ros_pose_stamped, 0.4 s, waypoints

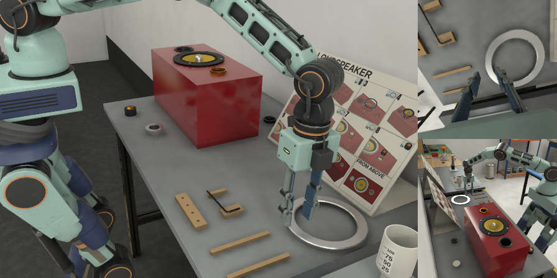R 440 -510 61, -2 0 -100, 100 -2 -2, 42. Base. Camera 16 -979 549, 38 80 -47, 90 -43 0
pose: {position: {x: 0.4401, y: -0.5099, z: 0.0614}, orientation: {x: -0.715, y: -0.699, z: 0.006, w: 0.007}}
gripper: {position: 0.0423}
base: {forward: 0.0000, left: 0.0000, turn_left: 0.000}

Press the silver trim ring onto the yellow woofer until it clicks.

pose: {position: {x: 0.4410, y: -0.5120, z: 0.0465}, orientation: {x: -0.716, y: -0.698, z: 0.007, w: 0.002}}
base: {forward: -0.0001, left: -0.0001, turn_left: 0.000}
